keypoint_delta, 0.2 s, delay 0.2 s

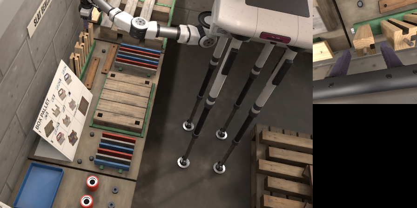R -234 1370 1520, 0 100 0, -17 0 -99, 64. Base. Camera 1583, 10 81 58, 99 -12 0

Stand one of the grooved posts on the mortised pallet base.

R500543500500500501500500501 B500500500
